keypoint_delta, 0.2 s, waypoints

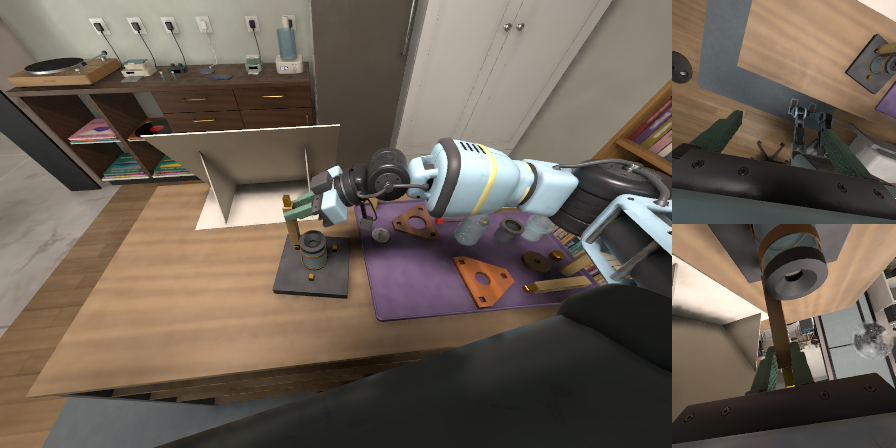R -91 340 325, -86 50 6, -7 0 -100, 19. L -343 120 45, 0 100 0, 97 0 26, 110. Base. Camera 503, 0 76 65, 100 0 0

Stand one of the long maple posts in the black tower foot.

R501505499499499481501499519 L500500500 B500500500
